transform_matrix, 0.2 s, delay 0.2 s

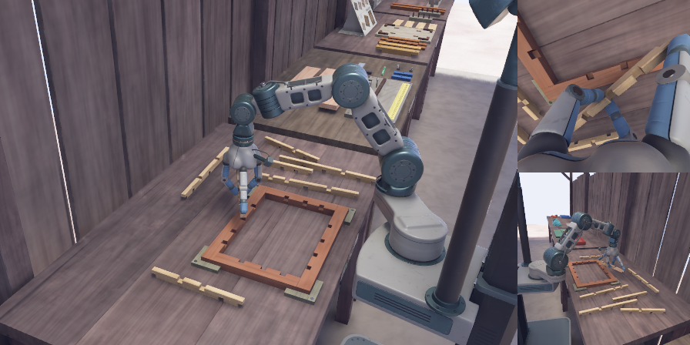R 571 67 82, 1 0 -100, 80 60 1, 8, tips 0 -12 156, 122 0 140, 0 14 157, -122 0 140. Base. Camera -117 1122 876, 44 -74 -50, -85 -53 4
matrix: -0.603 0.798 0.010 0.571 0.798 0.603 0.004 0.067 -0.003 0.010 -1.000 0.082; gripper: 0.008; thumb: 0.000 -0.012 0.156; index: 0.122 0.000 0.140; middle: 0.000 0.014 0.157; ring: -0.122 0.000 0.140
base: 0.000 0.000 0.000

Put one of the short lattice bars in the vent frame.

matrix: -0.970 0.243 -0.003 0.470 0.243 0.970 0.010 0.085 0.005 0.009 -1.000 0.082; gripper: 0.000; thumb: 0.000 0.006 0.145; index: 0.117 0.000 0.144; middle: 0.000 -0.016 0.137; ring: -0.114 0.000 0.146
